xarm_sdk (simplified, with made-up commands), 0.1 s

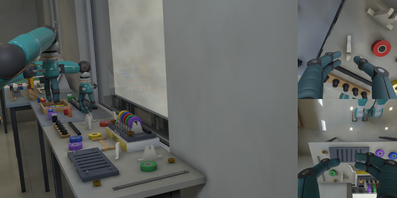R 357 -256 263, 0 0 -100, 0 100 0, 31, tips 0 -25 130, 12 24 131, -12 24 131. L 640 404 87, -1 1 -100, 43 -90 -1, 30, tips 0 24 145, 12 -23 147, -12 -23 147. Base. Camera 153 -1519 487, 40 90 -18, 91 -42 -6
right.set_servo_cartesian([357.1, -255.9, 263.1, -180.0, 0.1, -180.0])
right.set_gripper_position(211)
right.move_thumb(0.0, -24.7, 129.7)
right.move_index(11.5, 23.6, 130.6)
right.move_middle(-11.5, 23.7, 130.6)
left.set_servo_cartesian([639.8, 404.1, 86.9, -179.2, 0.5, 25.8])
left.set_gripper_position(202)
left.move_thumb(0.0, 24.0, 145.4)
left.move_index(11.5, -23.0, 146.6)
left.move_middle(-11.5, -23.0, 146.6)
base.move(0.0, 0.0, 0.0)

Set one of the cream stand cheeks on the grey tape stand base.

right.set_servo_cartesian([357.1, -256.0, 263.1, -180.0, 0.1, -180.0])
right.set_gripper_position(212)
right.move_thumb(0.0, -24.5, 129.6)
right.move_index(11.5, 23.5, 130.5)
right.move_middle(-11.5, 23.5, 130.5)
left.set_servo_cartesian([641.7, 403.5, 82.9, -179.2, 0.4, 25.8])
left.set_gripper_position(176)
left.move_thumb(0.0, 21.0, 145.4)
left.move_index(11.5, -20.0, 146.6)
left.move_middle(-11.5, -20.0, 146.6)
